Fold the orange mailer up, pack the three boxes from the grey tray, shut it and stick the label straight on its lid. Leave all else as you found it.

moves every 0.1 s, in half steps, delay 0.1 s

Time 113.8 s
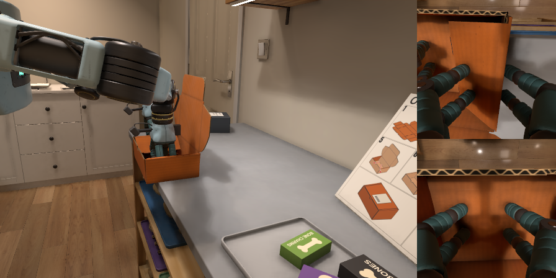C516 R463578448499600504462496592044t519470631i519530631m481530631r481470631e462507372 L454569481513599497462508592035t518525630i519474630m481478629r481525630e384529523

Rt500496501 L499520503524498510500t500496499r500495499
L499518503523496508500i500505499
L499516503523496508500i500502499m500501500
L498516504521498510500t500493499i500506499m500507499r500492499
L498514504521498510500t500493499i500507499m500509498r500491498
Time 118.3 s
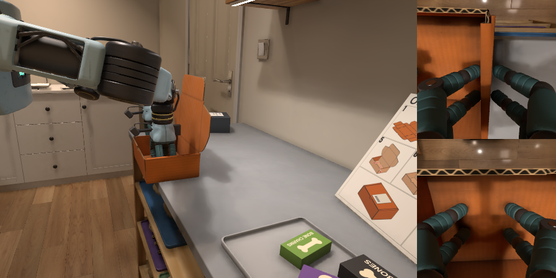C516 R463578448499600504462496593044t519470631i519530631m481530631r481470631e462507372 L453572484510599499461505592013t518515629i519486629m481486629r481515629e383529524

Lt500505502i500494502m500494502r500506502
Lt500504502i500495502m500495502
L502488499505500504500t500503501i500496501m500496501r500504501
L504466499517500510500
Rr500500501 L504440502518500512500t500501500e544460496
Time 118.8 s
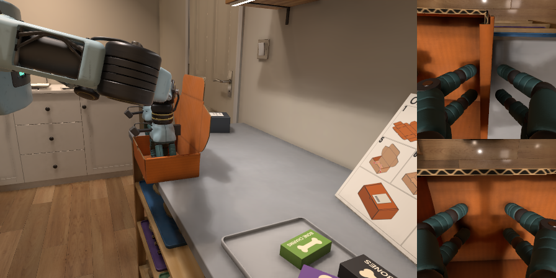C516 R463578448499600504462496593044t519470631i519530631m481530631r481470631e462507372 L452572484510600499461505592024t518521631i519480631m481480631r481520631e383529524

L499418506506502505500e527446515
L493424515496502501500e503450529
Rt500495501r500499501 L485452525493502500500
L485488525493500505500
L490514517
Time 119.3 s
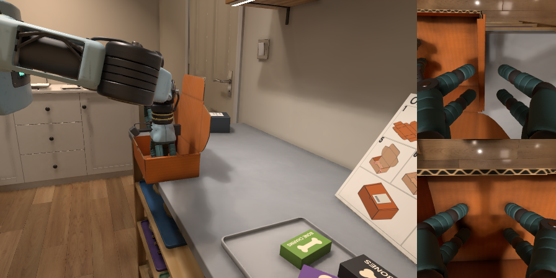C516 R463578448499600504462496593043t519470631i519530631m481530631r481470631e462508371 L452559486506600503462500593027t518521631i519478631m481479631r481522631e387521526

L496528508497500507500
L500532500
L501526497
Li500499501m500499501
L498520501
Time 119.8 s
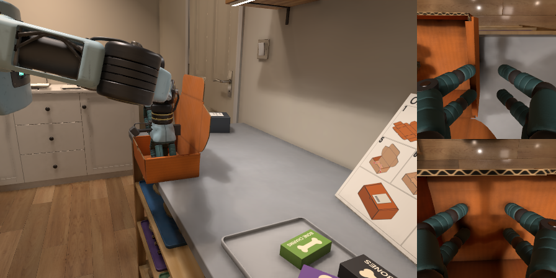C516 R463578448499600504462496592043t519470631i519530631m481530631r481470631e462508372 L451562488504600500462501593025t518521631i519480630m481480630r481522631e385521527

Li500497502
L499516503503500501500i500497503
Li500496503m500498501
L498512504t500504500i500492503m500494501r500504500
R502502499t500494501 L496490508501506494500i500491503m500493501
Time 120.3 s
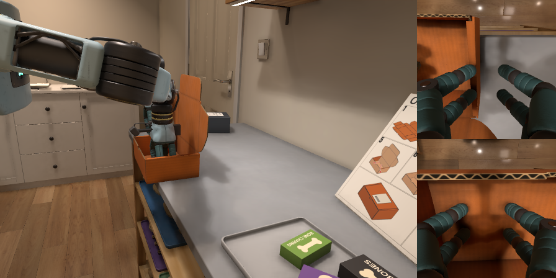C516 R463578448499600504462496592043t519470631i519530631m481530631r481470631e462508372 L451562488504600500462502593025t518521631i519480630m481479631r481522631e385521527

R504492502501502502500r500499500 L493468515500516486500i500491503m500493501r500503500
R519488514500502500500 L494456526501540477500i500492503
R534488525496502498500t500497500 L496454537507564471500i500498500m500500499
R544492528t500503499 L498466543512582468500i500502499m500502500
R547500526t500505499r500501500 L500478546513590466500i500504498
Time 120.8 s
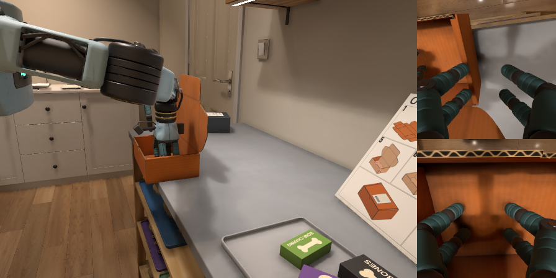C516 R466577450498600503463497593049t519465632i519530631m481530631r481469631e462507374 L451557492514599498480504598038t518525631i519471633m481472631r481525631e379519532

R536514517 L503486547513592466500i500503499
R520522508 L505488545516594467500
R506520501 L509490545515594465500
L516492547512592468500
L544498557503588469500
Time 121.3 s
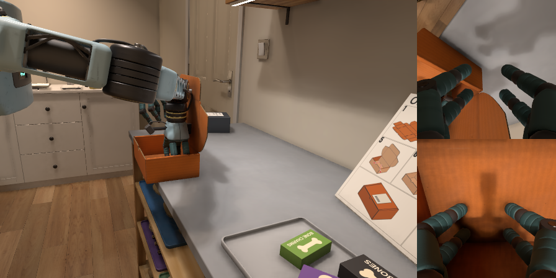C516 R473578454499600501463498593044t519470631i519530631m481530631r481470631e461508379 L452553501534594492543492590035t518525631i519474631m481474631r481525631e365514539

R502512499 L569502554493582473500
R502512499501502502500 L574506512491558477500
R503512498503506501500 L556506461495534479500
R503512498503510501500 L502506436504516478500
R504512499503512501500t500501500 L450506432512508475500
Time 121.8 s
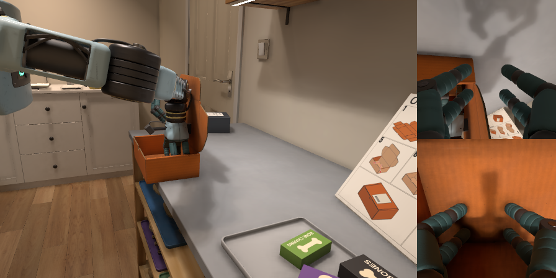C516 R473578454500600501465499594044t519469631i519530631m481530631r481470631e461508380 L463553505542586471579481558035t518525631i519474631m481475631r481525631e366516538

R504512499503510501500 L426504432511504480500
R503512501503508501500r500498501 L431502426
L460502418502500496500
Rt500502501i500501500 L492500415499496498500
R501512497504498502500t500503501r500498501 L525500420500492500500r500495499
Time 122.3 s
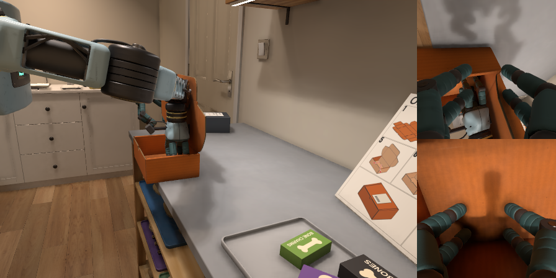C516 R473578454500600500471500596045t519468631i519529631m481530631r481471631e461508380 L452554492551582475577469555035t518525631i519474631m481475631r481529632e358516540

R499512496504492502500r500497501 L546498429498488501500r500494499
R498512497503488501500 L564500446498484501500
R497512495503486501500t500503500 L571500463500484500500r500495500
R496512498503488501500 L561500479500488500500r500498500
Re501498494 L541498493
